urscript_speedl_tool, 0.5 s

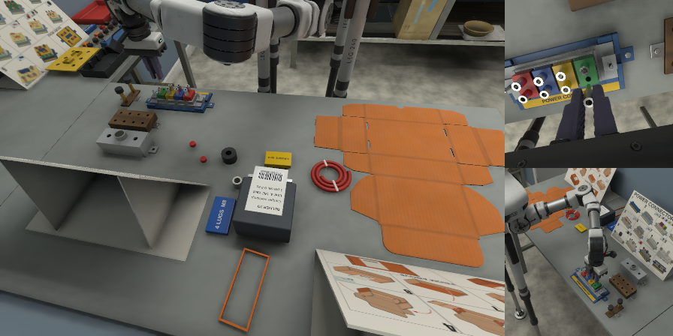R -333 421 690, 0 100 0, -98 0 21, 11. Base. Camera 524, -6 81 59, 100 7 0

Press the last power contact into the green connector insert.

speedl(in_tool([-0.001, 0.001, 0.024, 0.00, 0.00, 0.00]), a=5)
rq_move(255)
set_base([0.000, 0.000, 0.000])
